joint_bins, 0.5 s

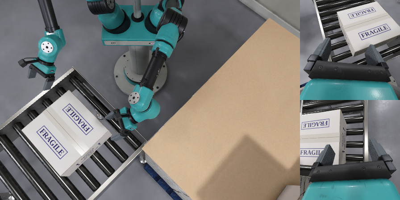R joints 10 9 125 -112 33 117, 591 -437 1129, 64 -44 -63, -60 -80 -5, 94. L joints -19 52 54 43 44 95, 811 -82 1134, 36 -83 -43, -93 -32 -16, 94. Camera 1017 70 2102, -33 1 -94, 0 100 1

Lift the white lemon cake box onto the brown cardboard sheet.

167 154 116 33 119 206 255 139 161 102 185 94 124 255
